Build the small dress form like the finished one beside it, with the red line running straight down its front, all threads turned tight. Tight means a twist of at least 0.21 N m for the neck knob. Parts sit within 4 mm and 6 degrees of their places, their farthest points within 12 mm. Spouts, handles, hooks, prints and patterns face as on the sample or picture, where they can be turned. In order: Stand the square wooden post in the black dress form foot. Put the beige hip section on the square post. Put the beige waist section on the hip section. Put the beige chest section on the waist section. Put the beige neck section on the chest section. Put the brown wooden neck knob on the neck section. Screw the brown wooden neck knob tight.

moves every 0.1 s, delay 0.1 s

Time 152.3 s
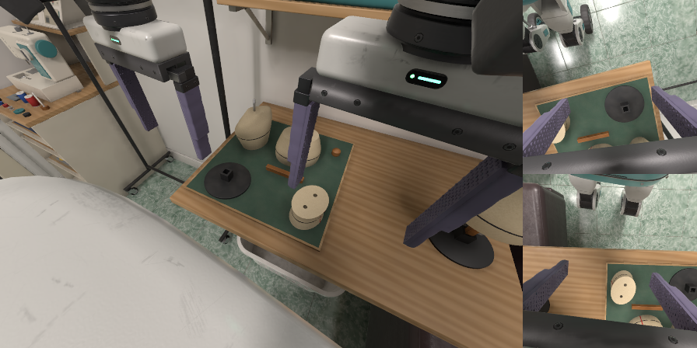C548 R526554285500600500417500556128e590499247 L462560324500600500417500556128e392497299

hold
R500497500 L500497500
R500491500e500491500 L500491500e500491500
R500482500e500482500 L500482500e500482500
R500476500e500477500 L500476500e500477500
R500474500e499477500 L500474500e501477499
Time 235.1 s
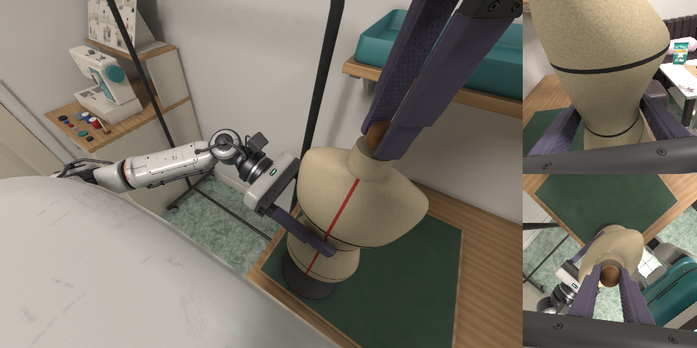C548 R532537294500600501484500401029e565467226 L537587292578525443441500419082e412581313

R499500500500508500500
R500500500500482500500
R500500500499461500500
R500500500499448500500
R500500500500443500500
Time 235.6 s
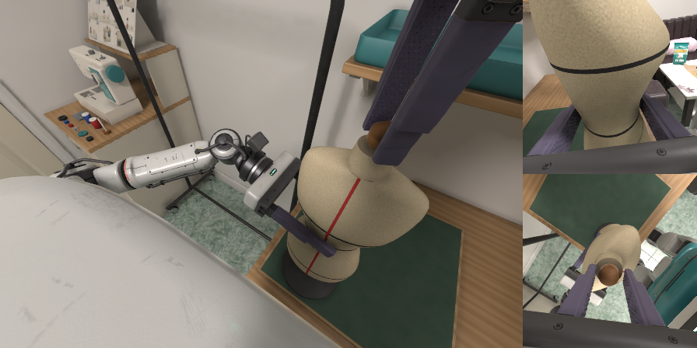C548 R532537294500600500505500400043e571471230 L537587292578525443442500419082e412581313

R500500500500442500500
R500500500500441500500e513512509
R500500500500441500500
R500500499500442500500
R500501500500442500500
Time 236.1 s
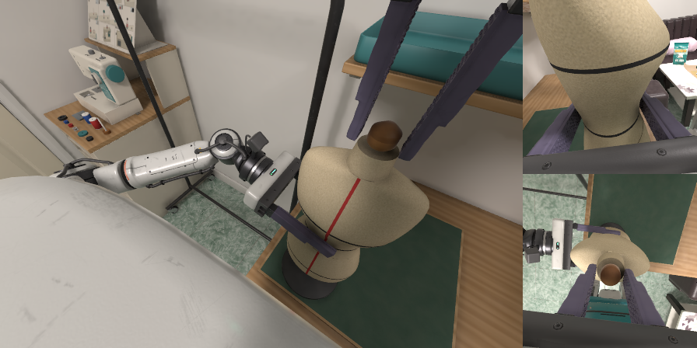C548 R532537294500600500586500450043e578477235 L537587292578525443442500419082e412581313

R500500501500442500500e509514510
R500500500500442500500
R500500499500442500500
R500500500500442500500
R500500500500442500500
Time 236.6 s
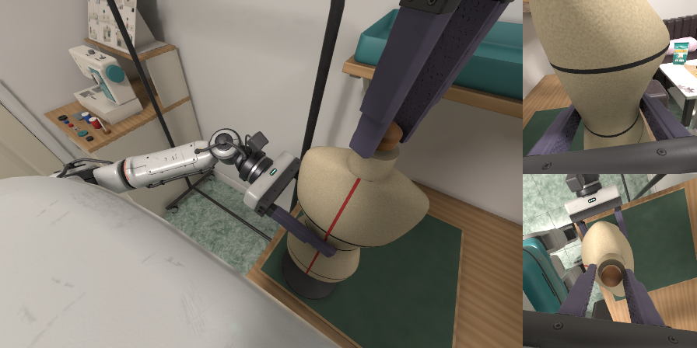C548 R532537294500600500578500563043e584487242 L537587292578525443442500419082e411581313

R500500500500442500500e503509507
R500500500500442500500e500500500
R500500500500441500500e500500500
R500500500500441500500e500500500
R500501500500442500500e499498499
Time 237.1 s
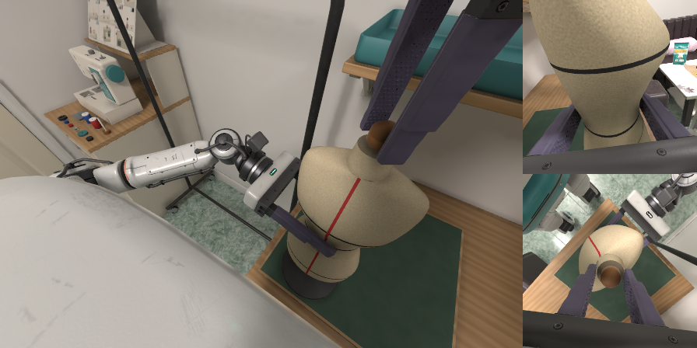C548 R532537294500600500491500600043e585490244 L537587292578525443441500419082e412581313

R499500500500442500500e500500500
R500500500500442500500e500500500
R500500500500442500500e500502501
R500500500501442500500e501501500
R500500500501441500500
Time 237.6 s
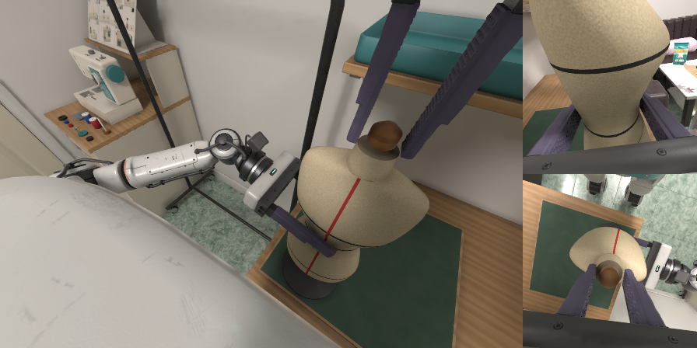C548 R532537294499600500404500527043e585490244 L537587292578525443441500419082e412581313

R500500500500443499475e502510508
R500500500500451499500
R500500500500463500500
R500500499500479500500
hold
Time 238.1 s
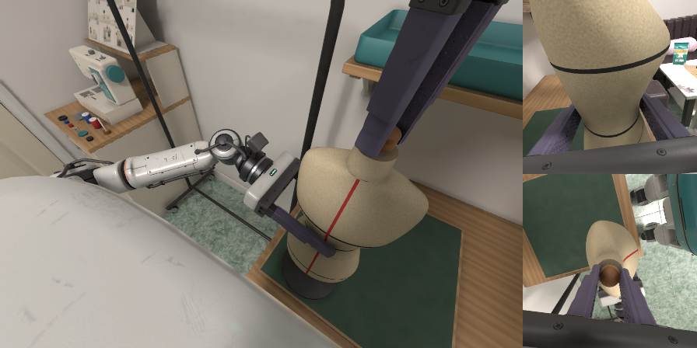C548 R532537294499600500418500443029e586495248 L537587292578525443441500419082e411582313

hold
hold
hold
hold
R500501500500519500500
R500501501500539500500e497489493
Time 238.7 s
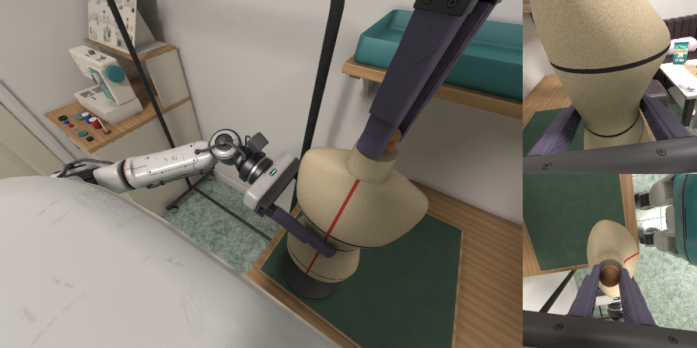C548 R532537294500600500413500451029e586495247 L537587292578525443441500419082e411582313

R500501501500549500500
R500500500500554500500
R500500500500556500500e496485489
R500500500500557500500
R500500500500557500500e494484488
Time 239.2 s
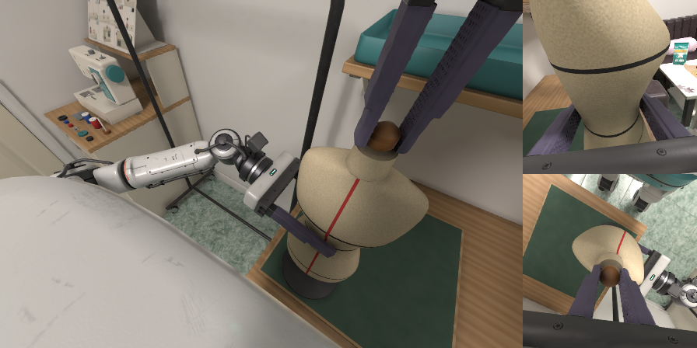C548 R532537294500600500407500537029e584488243 L537587292578525443441500419082e411582313

R500500500500557501500
R500500500500557501500e492485488
R500500500500557500500
R500500500499556500500
R500500499500556500500e488484488
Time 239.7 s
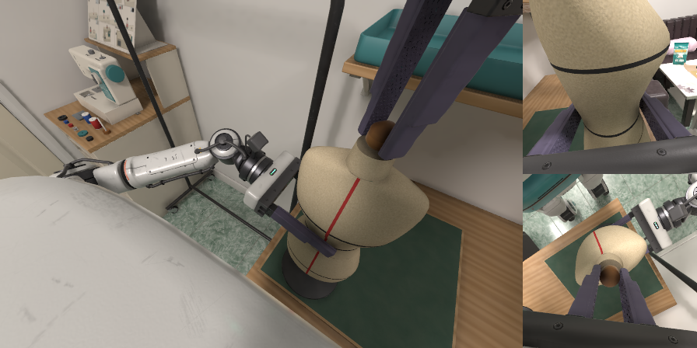C548 R532537294500600500498500600029e579479236 L537587292578525443441500419082e412581313

R500500499500557500500
R499500499500557500500e484485488
R500501500500557500500
R500501500499556500500e482487489
R500500500499556500500
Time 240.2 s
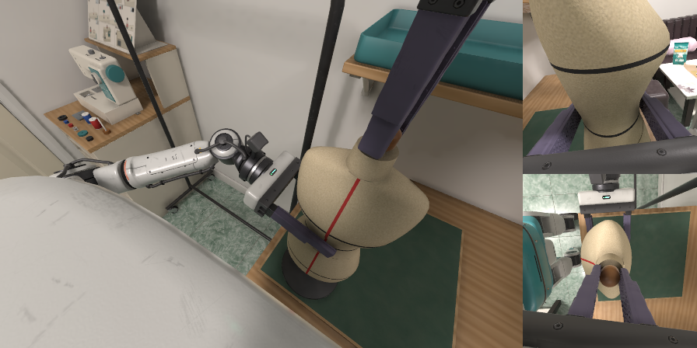C548 R533537294500600500587500549029e571471229 L537587292578525443441500419082e412581313

R499500500500557500500
R500500500500557500500e490493493
R500500500500556500500e497498497
R500500500500556500500e500500499
R500500500500557500500e501500500
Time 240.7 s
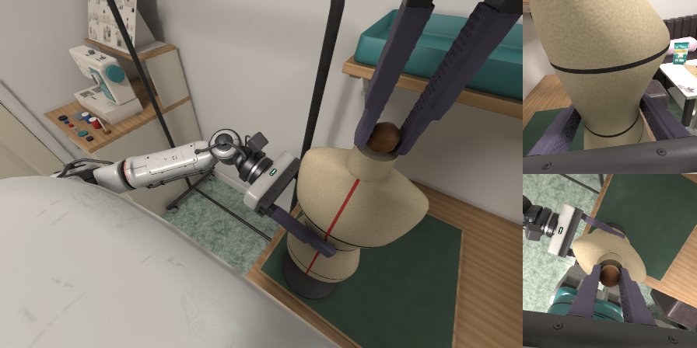C548 R532537294500600500590500457029e566468227 L537587292578525443441500419082e411581313

R500500500500557500500e501500500
R500501500500557500500e500500500
R500500500500557500500e499500500
R500500500500555500514e498499499
R500500500500547500500e500500500
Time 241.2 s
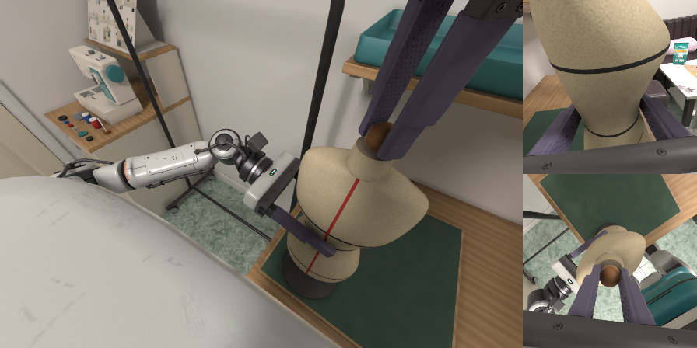C548 R532537294500600500496500400029e565468226 L537587292578525443441500419082e411582313

R500500499500535500500
R500500499500509500500
R500500500500482500500
R500500500499460500500
R500500500500447500500
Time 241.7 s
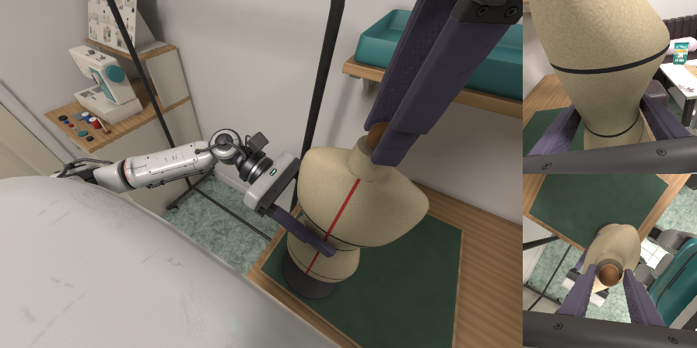C548 R532537294500600500497500400043e568469228 L537587292578525443442500419082e411581313

R500500500500443500500
R500500500500442500500
R500500501500442500500e513512510
R500500500500442500500
R499500499500442500500e511512510
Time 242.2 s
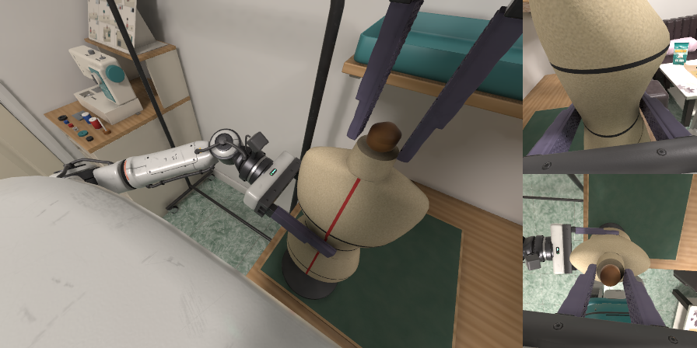C548 R532537294500600500587500452043e577477234 L537587292578525443441500419082e412581313

R500501500500442500500
R500501500500441500500
R500500500500441500500
R500500500500442500500e507514510
R500500500500442500500
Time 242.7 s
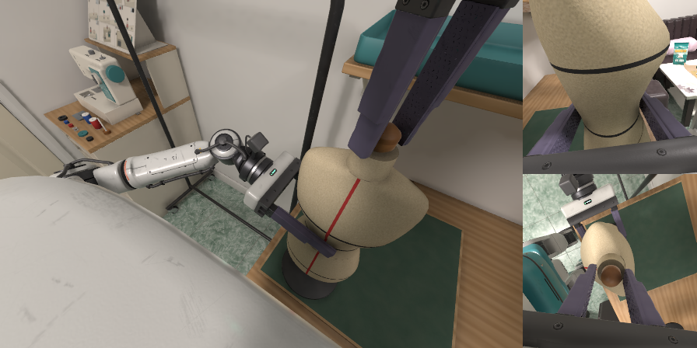C548 R532537294500600500583500556043e583485240 L537587292578525443442500419082e411581313

R500500500500442500500
R500500500500442500500
R500500500500442500500e502507505
R500500500500442500500e499499499
R500500500500442500500e499498499
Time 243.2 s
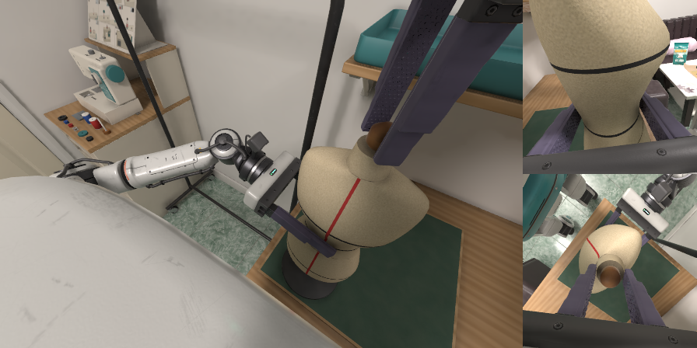C548 R532537294500600500488500599043e585490244 L537587292578525443441500419082e411581313

R500500500501442500500e500500500
R500500500501441500500e500498499
R500500500500441500500e500500500
R500500500500442499500e499501501
R500500500500442499500e499500501
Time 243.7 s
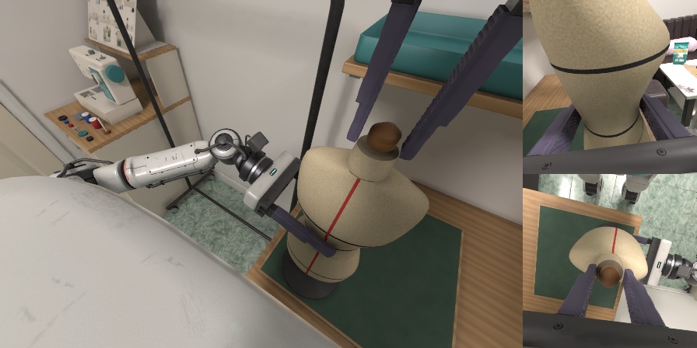C548 R533537294500600500406500534043e585490244 L537587292578525443442500419082e412581313

R499500500500442500500e500501501
R499500500500443500475
R500500500500451500500
R501500500500463500500
R500500499500479500500
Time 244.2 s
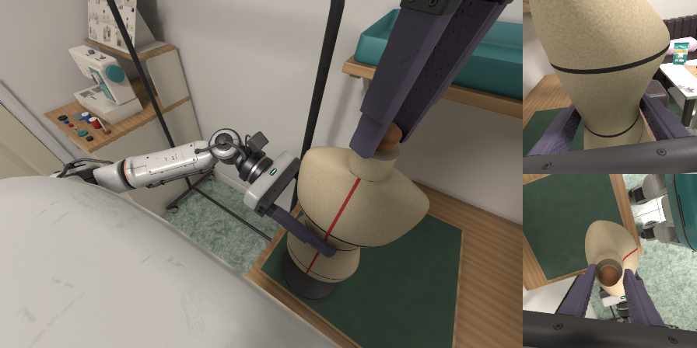C548 R533537294499600500417499444031e586494247 L537587292578525443441500419082e411581313

hold
hold
R500500500500500500500
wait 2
R500500500500519500500e498492495
R500501500500539500500
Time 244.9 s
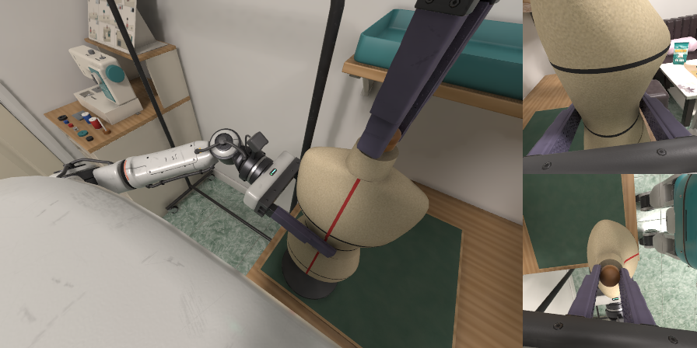C548 R532537294500600500419500441029e586493246 L537587292578525443441500419082e411581313

R500501500500550500500
R500500500500555500500e496485490
R500500500500557500500
R500500500500557500500e493484489
R500500500499557500500
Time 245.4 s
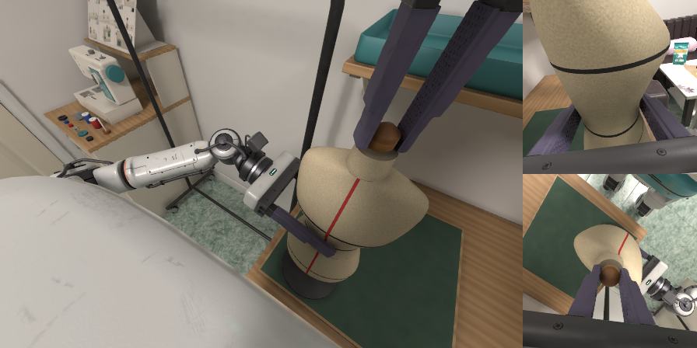C548 R532537294500600500403500525029e584487242 L537587292578525443441500419082e411582313

R500500500499557500500e492484489
R500501500500557500500
R500501499500557500500
R500500500500557500500e487485488
R500500500499557500500
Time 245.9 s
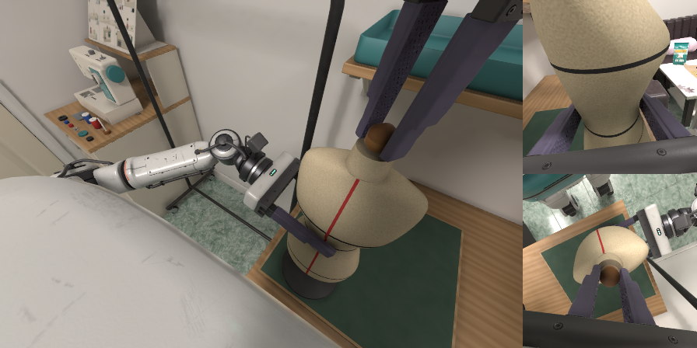C548 R532537294500600500476499597029e580480236 L537587292578525443441500419082e412582313

R500500500499557500500e484485488
R500500500500557500500
R500500499500557500500
R500500500500557500500e481486489
R500500500499557500500
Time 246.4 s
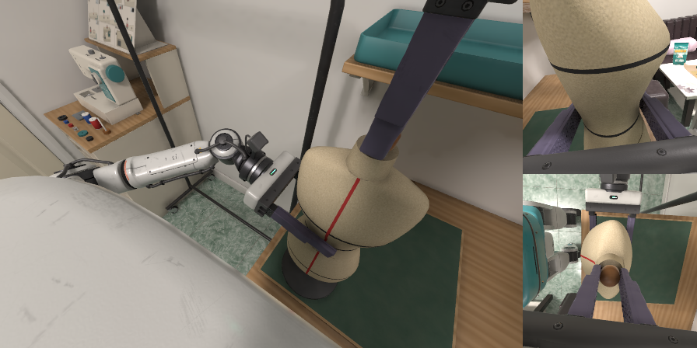C548 R533537294499600500581500559029e570470228 L537587292578525443441500419082e412581313

R499500500500557500500e485492493
R500500500500557500500e494497497
R500500500500557500500e498499499
R500500500500557500500e502501501
R500500500500557500500e502501501
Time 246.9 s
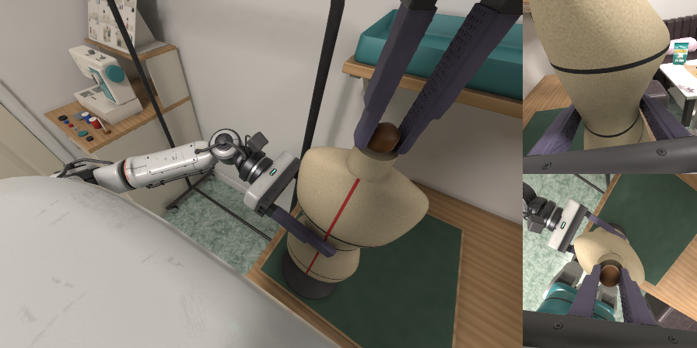C548 R532537294500600500594500467029e566468227 L537587292578525443441500419082e411581313

R500500500500557500500e501501501
R500500500500558500500e499500500
R500500500500558500500e498499500
R500500499500556500514e498499500
R500500499500547500500e500500500
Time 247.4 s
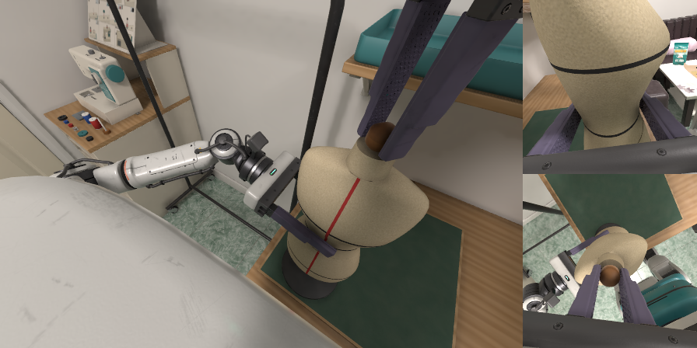C548 R532537294500600500505500400029e566468227 L537587292578525443441500419082e411582313

R500500500499534501500e501501501
R500500500499509501500
R500501500500482500500
R500500500500460500500
R500500500500448500500
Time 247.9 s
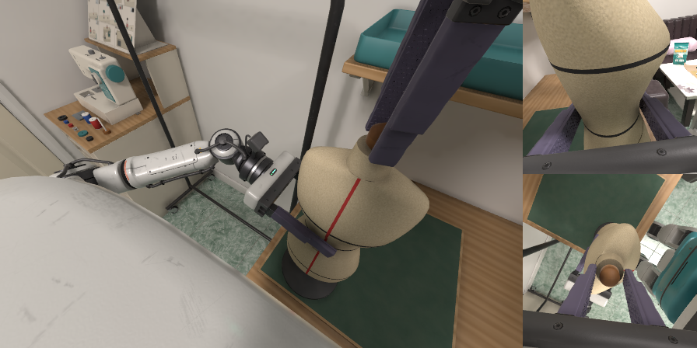C548 R532537294500600500487500401043e569470229 L537587292578525443442500419082e412581313

R500500500500443500500
R500500500500442499500
R500500500501442500500e512511509
R500500500500442500500
R500500499500441500500
